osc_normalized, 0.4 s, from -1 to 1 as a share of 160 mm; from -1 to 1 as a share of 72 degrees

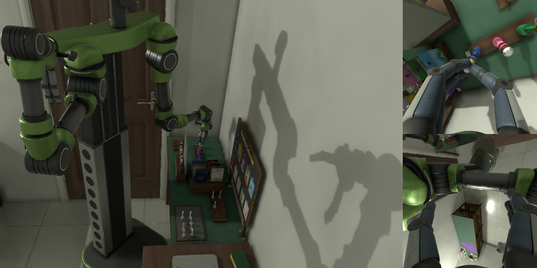R 188 -404 1703, -23 36 -90, 56 -71 -42, 126, tips 0 -75 146, 12 74 147, -12 74 147. L 135 611 891, 3 -24 -97, -12 96 -24, 0, tips 0 8 144, 12 -7 146, -12 -10 147. Base. Camera 1021 -940 2165, -42 71 -56, 83 55 9

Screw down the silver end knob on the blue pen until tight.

[0.000, 0.000, 0.000, 0.000, 0.000, 0.000, -1.00, 0.000, 0.000, 0.000, 0.000, 0.000, 0.000, 0.000, 0.000, 0.000, -0.021, -0.014, -0.006, -0.004, -0.006, 0.456, 0.76, 0.000, 0.104, 0.028, 0.000, -0.089, 0.021, 0.000, -0.081, 0.016, 0.000, 0.000, 0.000]
